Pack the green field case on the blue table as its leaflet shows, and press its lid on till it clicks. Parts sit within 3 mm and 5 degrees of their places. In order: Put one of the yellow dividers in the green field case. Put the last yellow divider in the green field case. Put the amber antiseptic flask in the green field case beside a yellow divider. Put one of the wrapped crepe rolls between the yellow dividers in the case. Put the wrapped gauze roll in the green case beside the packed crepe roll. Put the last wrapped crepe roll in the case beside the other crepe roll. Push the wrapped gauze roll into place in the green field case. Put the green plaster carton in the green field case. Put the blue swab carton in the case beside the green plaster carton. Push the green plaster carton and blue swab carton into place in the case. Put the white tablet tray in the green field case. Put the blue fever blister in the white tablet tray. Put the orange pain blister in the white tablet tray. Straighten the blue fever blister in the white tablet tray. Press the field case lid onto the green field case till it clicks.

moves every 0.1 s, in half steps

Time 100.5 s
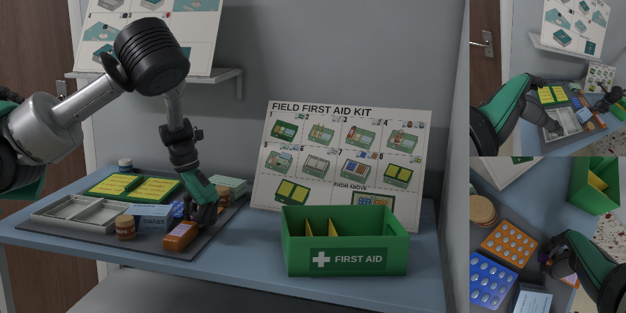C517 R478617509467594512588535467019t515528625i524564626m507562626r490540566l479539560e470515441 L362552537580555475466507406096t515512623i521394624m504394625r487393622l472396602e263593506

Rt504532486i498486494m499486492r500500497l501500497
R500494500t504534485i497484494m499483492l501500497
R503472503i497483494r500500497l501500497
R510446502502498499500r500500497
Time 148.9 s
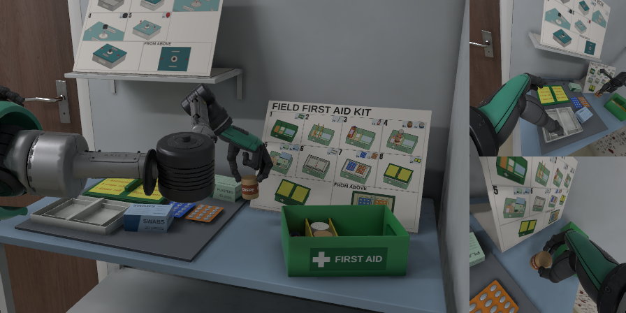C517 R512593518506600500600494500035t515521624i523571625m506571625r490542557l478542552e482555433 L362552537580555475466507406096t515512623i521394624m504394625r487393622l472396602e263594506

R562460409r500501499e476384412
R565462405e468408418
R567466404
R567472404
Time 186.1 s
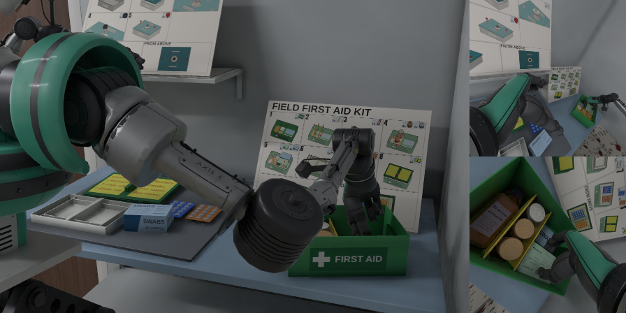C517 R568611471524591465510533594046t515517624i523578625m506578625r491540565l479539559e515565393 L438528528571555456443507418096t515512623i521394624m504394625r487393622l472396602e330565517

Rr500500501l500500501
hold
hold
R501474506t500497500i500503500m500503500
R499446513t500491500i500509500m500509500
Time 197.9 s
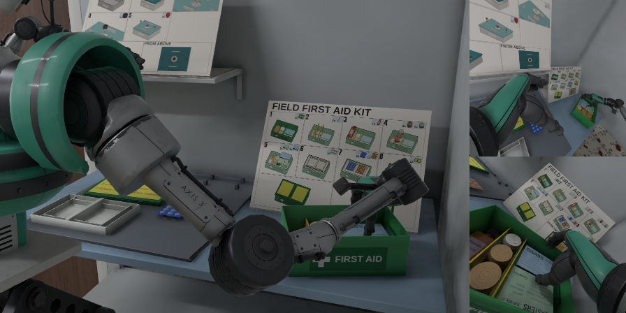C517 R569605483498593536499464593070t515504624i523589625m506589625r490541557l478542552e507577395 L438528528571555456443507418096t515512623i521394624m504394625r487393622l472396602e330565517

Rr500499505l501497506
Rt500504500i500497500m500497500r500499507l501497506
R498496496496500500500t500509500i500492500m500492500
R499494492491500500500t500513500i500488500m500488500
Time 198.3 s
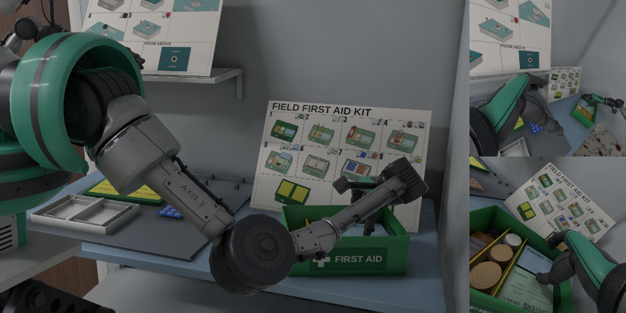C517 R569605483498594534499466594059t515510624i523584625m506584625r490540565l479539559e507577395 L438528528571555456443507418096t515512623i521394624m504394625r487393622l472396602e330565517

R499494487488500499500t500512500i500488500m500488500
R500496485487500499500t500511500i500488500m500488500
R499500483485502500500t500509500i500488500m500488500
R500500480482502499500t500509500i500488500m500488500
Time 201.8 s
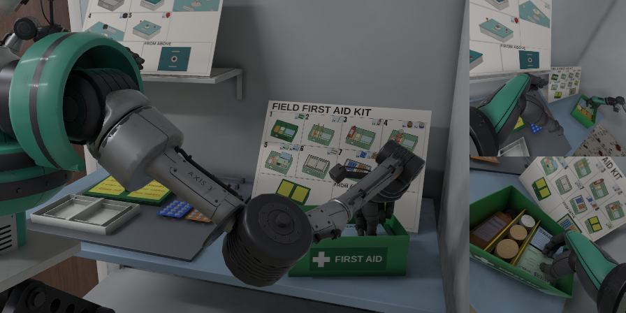C517 R569609472500600502500498600017t515530625i523562625m506562625r490540566l478539559e512569390 L438528528571555456443507418096t515512623i521394624m504394625r487393622l472396602e330565517

hold
Rt500499500
R501506502
hold
Rt501500500
R501506502t501501500
hold
Rt500502500
hold
R499506503t500503500
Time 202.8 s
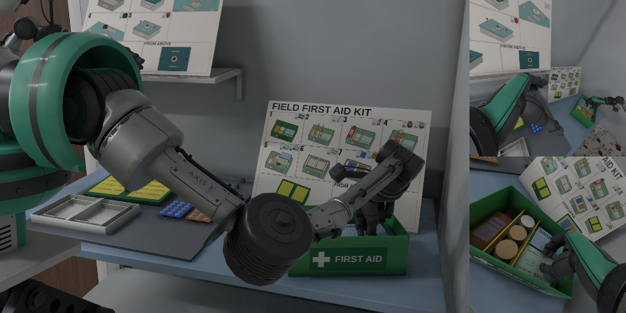C517 R569609472500600501500499600018t515529625i523562625m506562625r490540566l478539559e512569390 L438528528571555456443507418096t515512623i521394624m504394625r487393622l472396602e330565517

hold
Rt501504499
R502508504
Rt501505499
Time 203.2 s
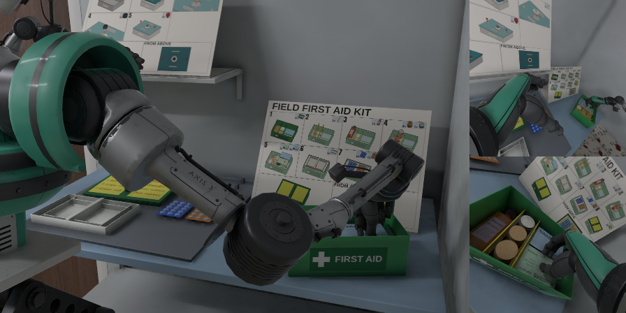C517 R569609472500600501500499600017t515530625i523562625m506562625r490540566l478539559e512569390 L438528528571555456443507418096t515512623i521394624m504394625r487393622l472396602e330565517

hold
R501506502
hold
Rt500503499
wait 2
R500504504498500505500
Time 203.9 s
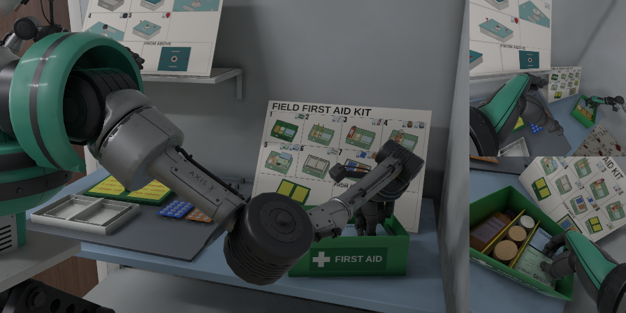C517 R569610473500600501500499600014t515533624i523562625m506562625r490540566l478539559e512569390 L438528528571555456443507418096t515512623i521394624m504394625r487393622l472396602e330565517

R501502506498500510500t500501500
R501502508497500508500
R501502506
R501502506t500500501
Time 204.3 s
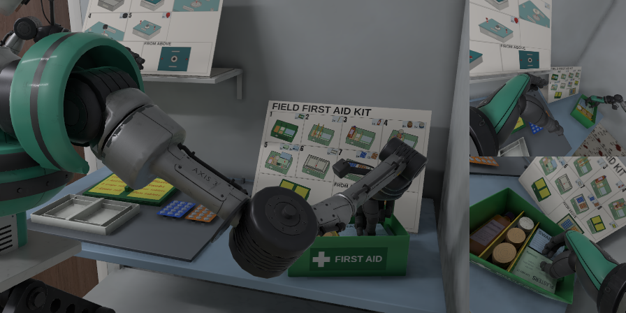C517 R569610474496600499500501600014t515533624i523562625m506562624r490540566l478539559e514568393 L438528528571555456443507418096t515512623i521394624m504394625r487393622l472396602e330565517

R500502504m500501501
R500502504
Rt500500499
Rt500500499
hold
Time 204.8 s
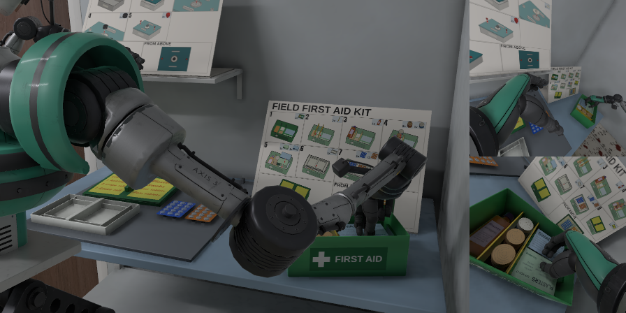C517 R569609474496600499500500600015t515532624i523562625m506562625r490540566l478539559e514568393 L438528528571555456443507418096t515512623i521394624m504394625r487393622l472396602e330565517

hold
R499504503501502497500
R498504505
R498504505501500497500
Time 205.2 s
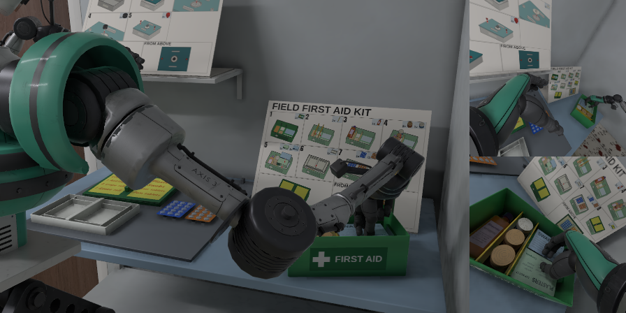C517 R569609475497600500501500600016t515531624i523562625m506561625r490540566l478539559e514568393 L438528528571555456443507418096t515512623i521394624m504394625r487393622l472396602e330565517

R499504507m500502501
R499504507
R499504507m501502501
R499504507t501501500
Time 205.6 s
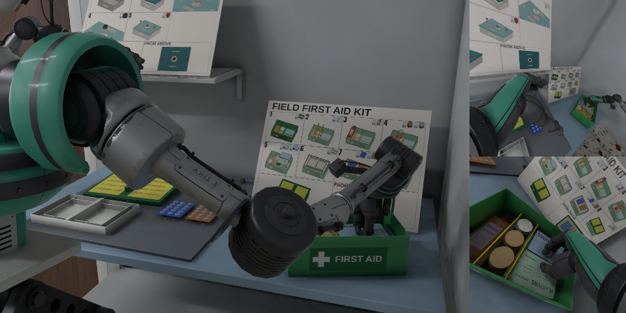C517 R569609476498600500500500600016t515531624i523562625m506562625r490540566l478539559e514568394 L438528528571555456443507418096t515512623i521394624m504394625r487393622l472396602e330565517

R499504507
R499504507
R499504507m500503501
hold
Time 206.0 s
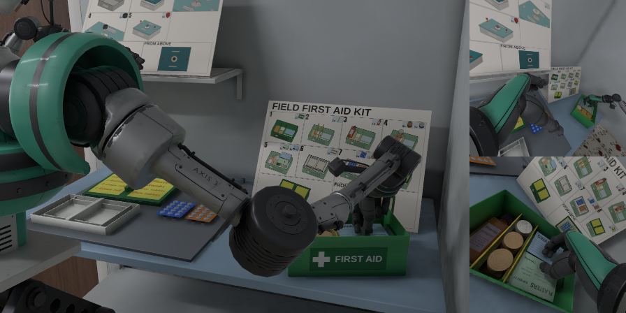C517 R568609477498600500500500600017t515530624i523562625m507562625r490540566l478539559e514568394 L438528528571555456443507418096t515512623i521394624m504394625r487393622l472396602e330565517

R498504505t500502500
R499504507
R499504507
R499504507m499502501
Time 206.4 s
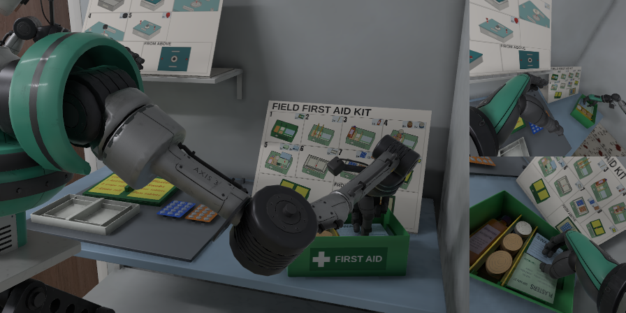C517 R568609478498600500500500600017t515530625i523562625m507563625r490540566l478539559e514568395 L438528528571555456443507418096t515512623i521394624m504394625r487393622l472396602e330565517

R499504507
R499506507t501503500
R501506506500500500500m500501500
R499506507
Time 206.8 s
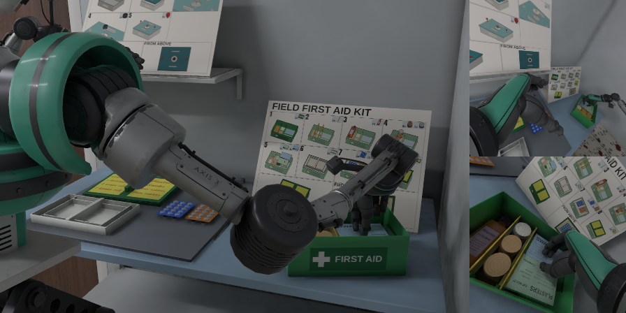C517 R568609479498600500500500600016t515531625i523562625m506564626r490540566l478539559e514568396 L438528528571555456443507418096t515512623i521394624m504394625r487393622l472396602e330565517

R499506507m501500500
R499506507
R499506507m500498500
hold
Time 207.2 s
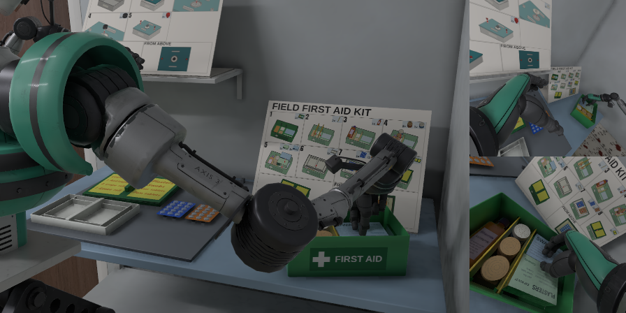C517 R568609481498600500500500600014t515533624i523562625m506563626r490540566l478539559e515568397 L438528528571555456443507418096t515512623i521394624m504394625r487393622l472396602e330565517

R500506504t500499500
R500506504
R498506505
Rt500498500
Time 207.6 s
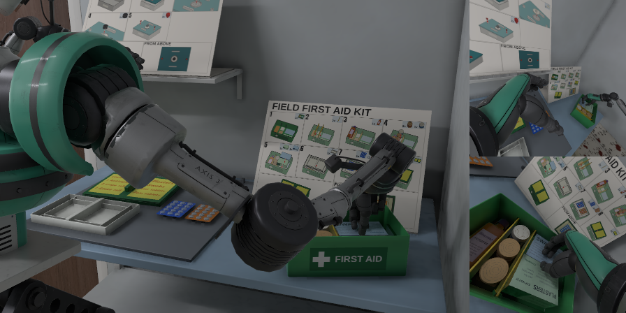C517 R568609482498600500500500600014t515533624i523562625m506562625r490540566l478539559e515568398 L438528528571555456443507418096t515512623i521394624m504394625r487393622l472396602e330565517

Rt501498500
hold
R500504500t501498500m500501500
hold
R501502497509500500500t501497501m501502500
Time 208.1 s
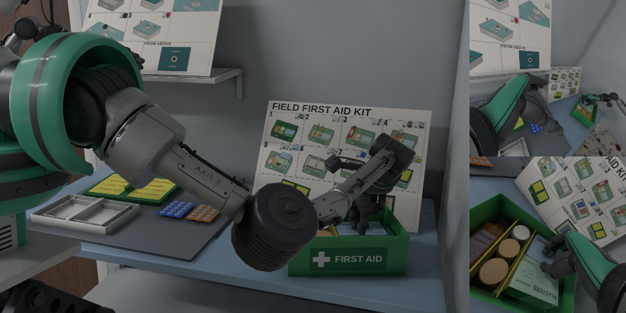C517 R568609482498600500500500600015t515532624i523562625m506562625r490540566l478539559e515568398 L438528528571555456443507418096t515512623i521394624m504394625r487393622l472396602e330565517

R500502496518500501500
R501502493515500500500m500501500
R501504493
R501504493m500499500
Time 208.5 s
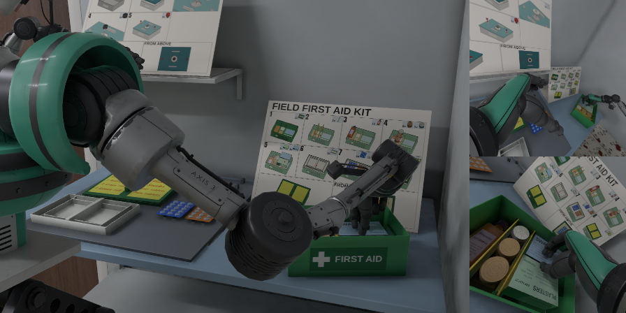C517 R568609481498600508500492600016t516532624i523562625m506563625r490540566l478539559e513570395 L438528528571555456443507418096t515512623i521394624m504394625r487393622l472396602e330565517

R501504493m500499500
R503504492
R503504492
R503504492
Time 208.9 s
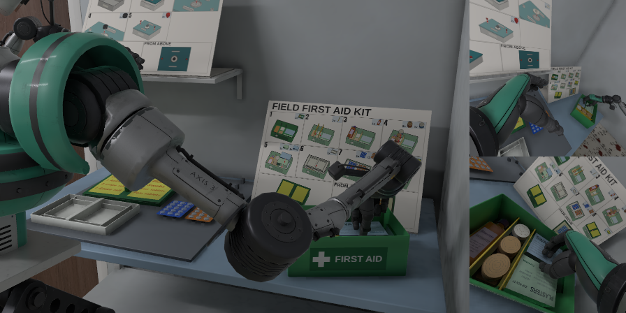C517 R568609479498600508500492600017t516530625i523562625m506562625r490540566l478539559e513570394 L438528528571555456443507418096t515512623i521394624m504394625r487393622l472396602e330565517

R504504494t499499500
R504504494t498499500
Rt498499500
R502504495t497499500
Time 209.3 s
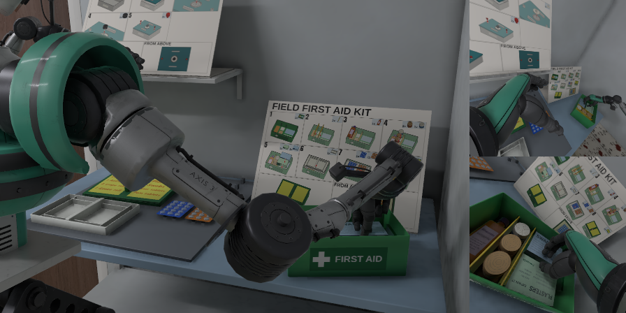C517 R569609479498600508500492600016t517531624i523562625m506562625r490540566l478539559e512570394 L438528528571555456443507418096t515512623i521394624m504394625r487393622l472396602e330565517

R503502497
R501498497t497498501
R502492499
R500492500
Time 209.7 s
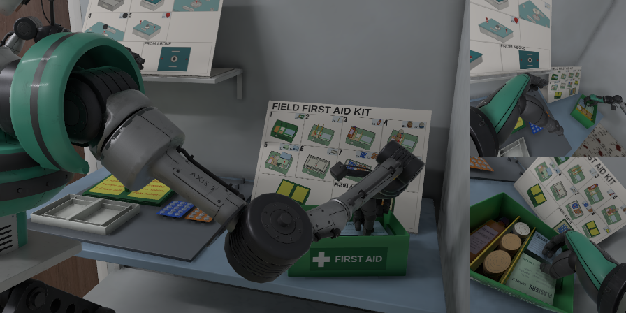C517 R569608478498600508500492600017t514530625i523562625m506562625r490540566l478539559e512570394 L438528528571555456443507418096t515512623i521394624m504394625r487393622l472396602e330565517

R500494500t500501500
Rt501501499
Rt501501499
R501500502t501502499i500499500m500498500
R500496511497500499500t501504499i501500500
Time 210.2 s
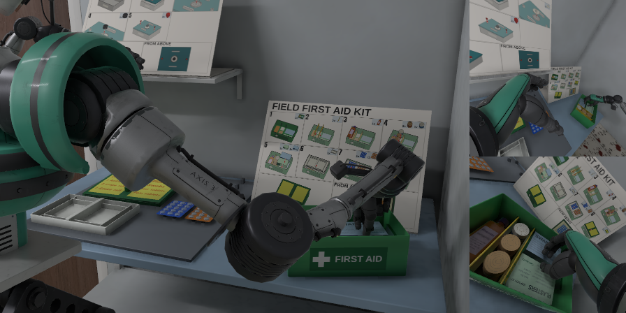C517 R569608478498600508500492600015t515532624i523562625m506561625r490540566l478539559e512570394 L438528528571555456443507418096t515512623i521394624m504394625r487393622l472396602e330565517

R501494522495500498500t501508499i500498500m500497499r500500498l501500498
R502494530493500499500t500499500i500501500m500499500r500500501l501500500
R504500533491500500500t500502500i499498500m500498500r500500499
R503502527492500497500t500497501i500499501m500501501r500500501
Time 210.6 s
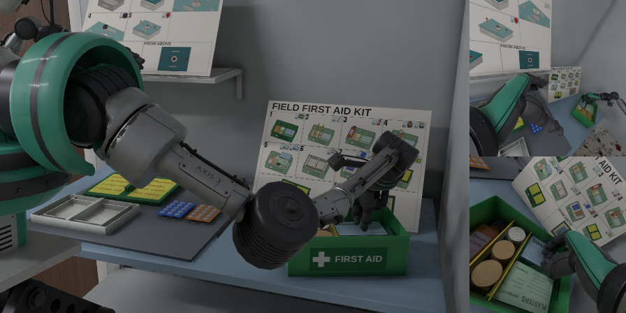C517 R570608484499600502500498600010t515535624i523561625m506559625r490540565l479539559e515568398 L438528528571555456443507418096t515512623i521394624m504394625r487393622l472396602e330565517

R502504519495500498500
R500506509
R500508504m500502500
R499512503
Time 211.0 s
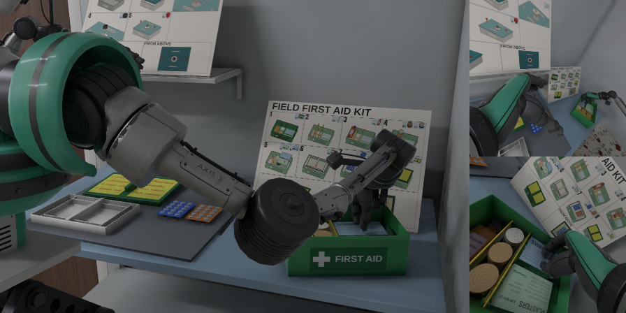C517 R570608485500600502500498600010t515533624i524560626m506558625r490540566l479539559e516568401 L438528528571555456443507418096t515512623i521394624m504394625r487393622l472396602e330565517

R499514503m500504500
R499512503m500505501
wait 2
Rm500505501
R500508500
R499508498m500505501
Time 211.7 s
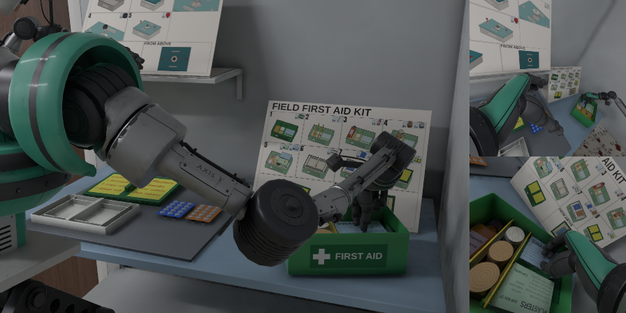C517 R570609486500600502500498600011t515534624i524560626m506560625r490540566l479539559e516568401 L438528528571555456443507418096t515512623i521394624m504394625r487393622l472396602e330565517

Rm500505502
R499506498
Rt500499500
hold
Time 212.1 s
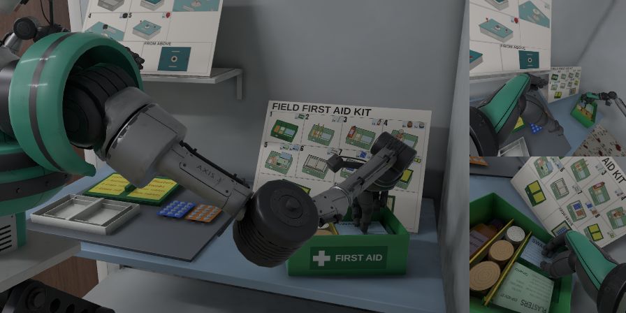C517 R570609485500600502500498600013t515533624i524560626m506562626r490540566l479539559e515568400 L438528528571555456443507418096t515512623i521394624m504394625r487393622l472396602e330565517

R500506500
R499506498m500502500
hold
Rm499501500
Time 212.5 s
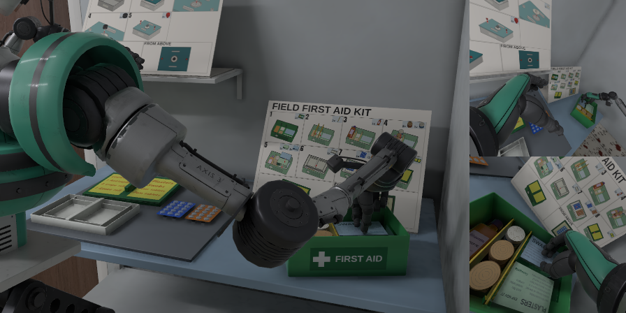C517 R570609484500600502500498600013t515533624i524560626m506562626r490540566l479539559e515568400 L438528528571555456443507418096t515512623i521394624m504394625r487393622l472396602e330565517

R499506498
Rm499500500
R501506497
R501504497
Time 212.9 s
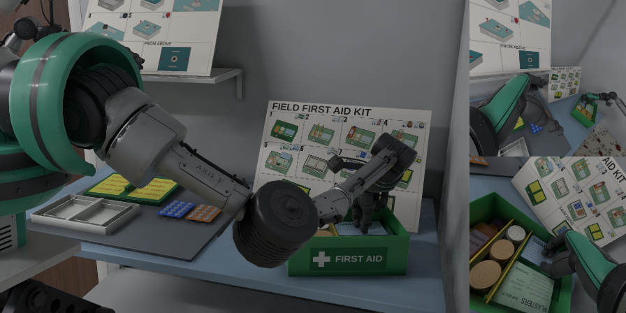C517 R570609484500600502500498600013t515533624i524560626m506562626r490540566l479539559e515568400 L438528528571555456443507418096t515512623i521394624m504394625r487393622l472396602e330565517

R498504496m501500500
R498502496
Ri500500499m501499500
R500502496
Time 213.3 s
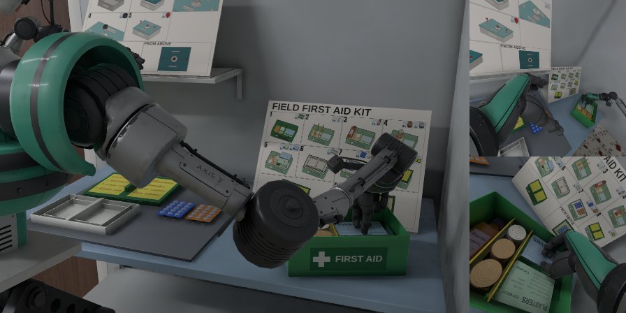C517 R570609484499600501500499600012t515533624i524560625m507561626r490540566l479539559e515568399 L438528528571555456443507418096t515512623i521394624m504394625r487393622l472396602e330565517

hold
R500502496t500499501i500501500
hold
hold
hold
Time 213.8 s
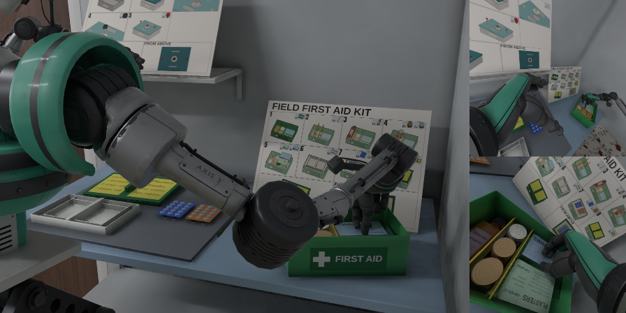C517 R570609483499600501500499600013t515533625i524561625m507561625r490540566l479539559e515568399 L438528528571555456443507418096t515512623i521394624m504394625r487393622l472396602e330565517

R500502500494500501500
R500502500487500499500m499499500
R500502500485500500500
R500504500487500499500
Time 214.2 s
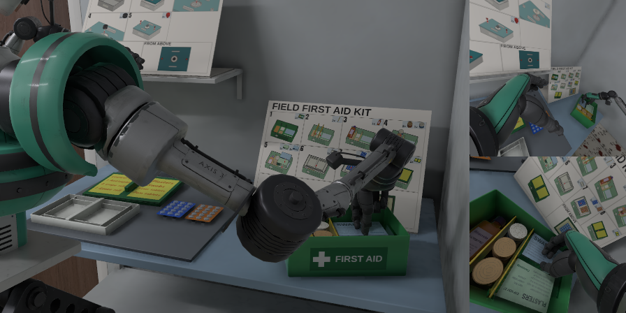C517 R570609483499600494500506600013t515532625i524561625m506560625r490540566l479539559e517566401 L438528528571555456443507418096t515512623i521394624m504394625r487393622l472396602e330565517

R500504500491502500500
Rm501501500
R499504498498500501500i500499501
hold
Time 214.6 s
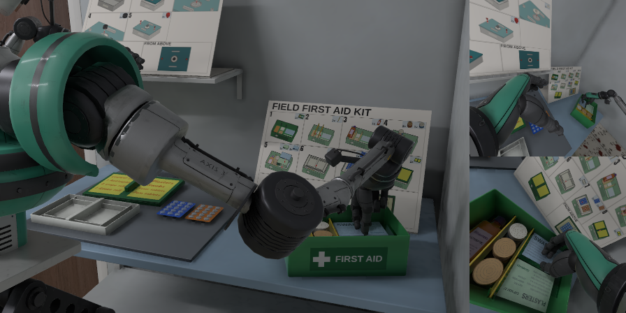C517 R570609483500600491500509600013t515532625i523561626m507561625r490540566l479539559e517566402 L438528528571555456443507418096t515512623i521394624m504394625r487393622l472396602e330565517

hold
hold
R500506496
hold
R500506496i501500499
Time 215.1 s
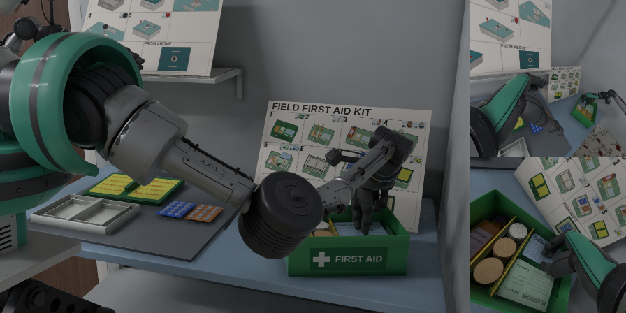C517 R570609483500600491500509600013t515532625i524560626m507561625r490540566l479539559e517566401 L438528528571555456443507418096t515512623i521394624m504394625r487393622l472396602e330565517

R500506496
R500506496
hold
R500504496
R500504496
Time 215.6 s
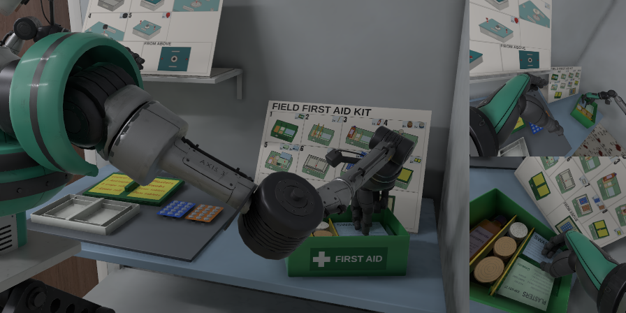C517 R570609482500600491500509600013t515532625i524560625m507561625r490540566l479539559e517566401 L438528528571555456443507418096t515512623i521394624m504394625r487393622l472396602e330565517

R499504494
Ri499501500m499500500
Ri499501500
R500504496i499501501
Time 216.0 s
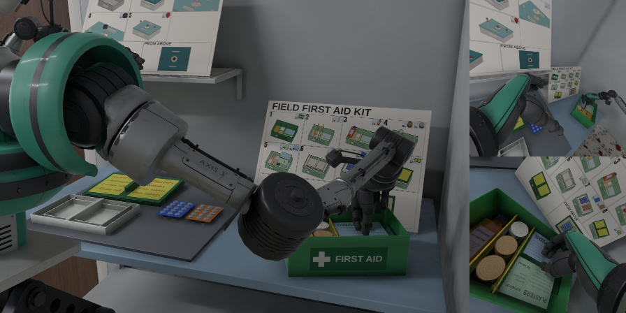C517 R570609482500600491500509600013t515532625i524561625m506561625r490540566l479539559e517566400 L438528528571555456443507418096t515512623i521394624m504394625r487393622l472396602e330565517

hold
Ri500500501
R500506496m501500500
hold
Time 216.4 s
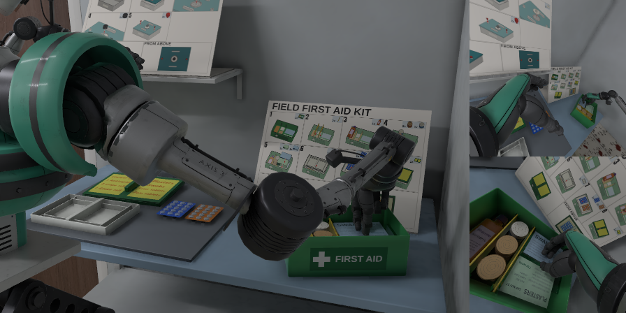C517 R570609481500600491500509600013t515532625i523561626m506561625r490540566l479539559e517565400 L438528528571555456443507418096t515512623i521394624m504394625r487393622l472396602e330565517

R500506496
R500506496
R500506496
R500506496
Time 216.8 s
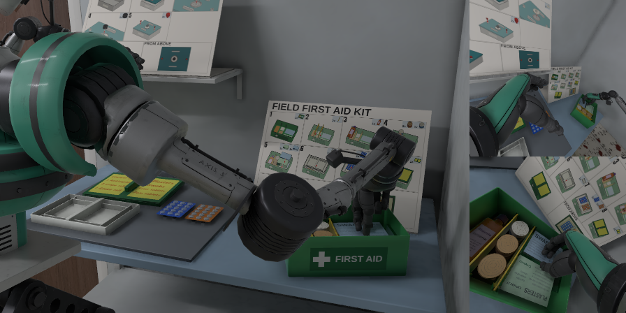C517 R570609481500600491501509600013t515532625i523561626m507561625r490540566l479539559e517565400 L438528528571555456443507418096t515512623i521394624m504394625r487393622l472396602e330565517

R500506496i500499500
R500506496
R500506496
hold
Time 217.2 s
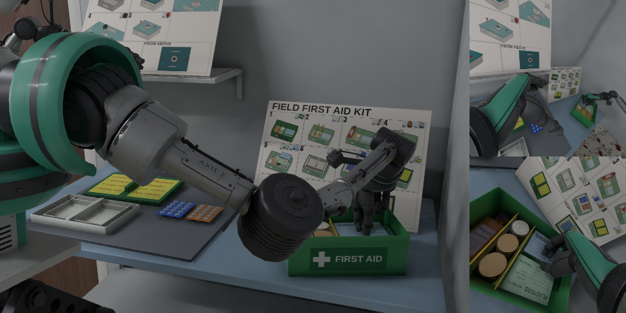C517 R570609480500600491501509600013t515532625i523560626m507561625r490540566l479539559e517565399 L438528528571555456443507418096t515512623i521394624m504394625r487393622l472396602e330565517

R500506496
hold
R500506496
R498506496
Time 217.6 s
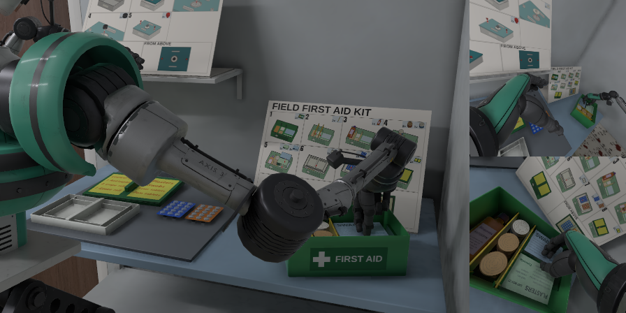C517 R570609480500600491501509600012t515532625i523560626m507561625r490540566l479539559e517565399 L438528528571555456443507418096t515512623i521394624m504394625r487393622l472396602e330565517

Ri501501499
hold
hold
R499472498t500498499i500504500m500503500
R496442500t500494500i501510501m500508501
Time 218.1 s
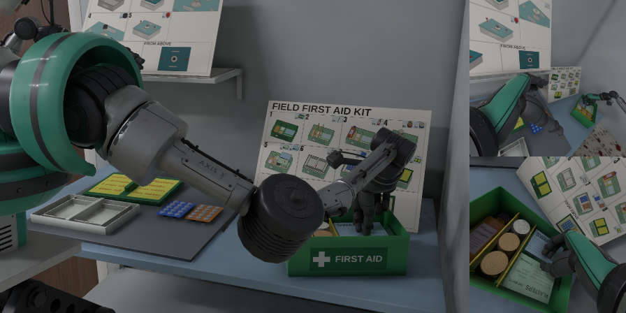C517 R570608479499600490500510600013t515532625i524561624m507561625r490540566l479539559e517565398 L438528528571555456443507418096t515512623i521394624m504394625r487393622l472396602e330565517

R479422507500496500500t500494500i500508501e513472490
R454430514499492503500i500504501m500504500e511476491
R426452525500488504500i499500500
R405476532500484504500
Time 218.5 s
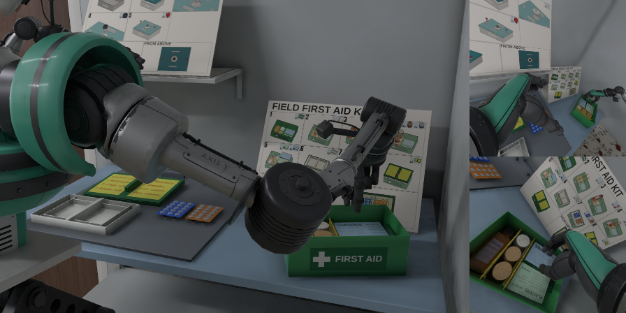C517 R562595482499600490496510599026t515527625i524568626m507567625r490540566l479539559e519561396 L438528528571555456443507418096t515512623i521394624m504394625r487393622l472396602e330565517

R392492533499480507500
R390496534499478507500
R390500534501478506500
R390500534501478506500
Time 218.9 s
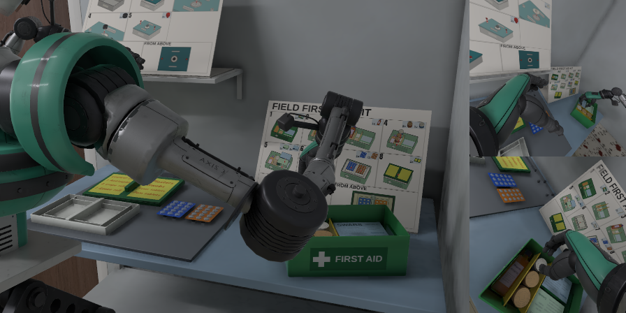C517 R540593489497599489481510598026t515526625i524568625m507567625r490540566l479539559e517564397 L438528528571555456443507418096t515512623i521394624m504394625r487393622l472396602e330565517

R389502532501478508500
R390502534501478508500
R390504534501478506500
R392506533501478506500
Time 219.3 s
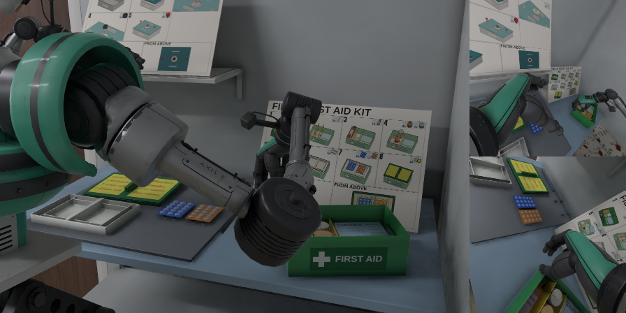C517 R517594496495599489466509593026t515526625i524568625m507567625r490540566l479539559e516568401 L438528528571555456443507418096t515512623i521394624m504394625r487393622l472396602e330565517

R391506531501478506500
R391506531501478506500
R390508534501478506500
R390508534501476506500
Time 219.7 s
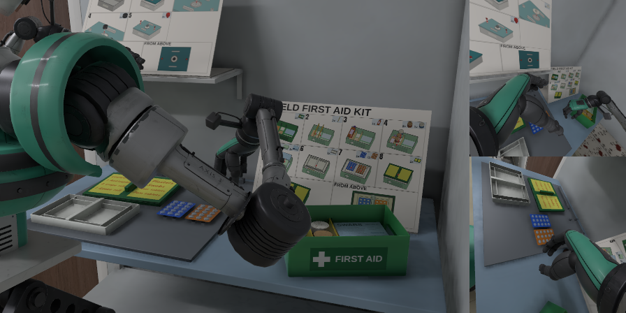C517 R495595503493599488451507587026t515526625i524568625m507567625r490540566l479539559e513573410 L438528528571555456443507418096t515512623i521394624m504394625r487393622l472396602e330565517

R389508532501476506500
R391508531501476506500
R392510533501476506500
R392510533501476506500
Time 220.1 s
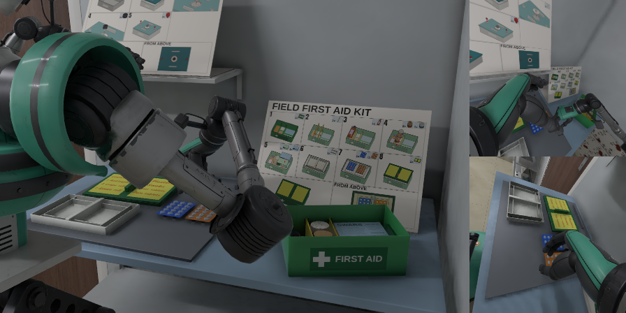C517 R472597509491599486436505577026t515526625i524568625m507567625r490540566l479539559e508578422 L438528528571555456443507418096t515512623i521394624m504394625r487393622l472396602e330565517

R391510531501478506500
R392510533500478504500
R392510533500476504500
R390512534500476504500
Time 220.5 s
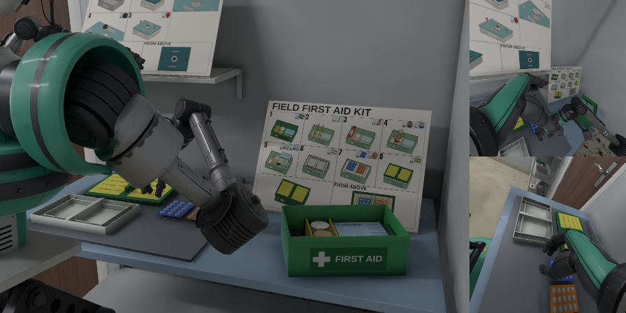C517 R450600516491598484424504565026t515526625i524568625m507567625r490540566l479539559e499581436 L438528528571555456443507418096t515512623i521394624m504394625r487393622l472396602e330565517

R389512532500476504500
R392512533500478504500
R392512533502478504500
R392512533500478504500
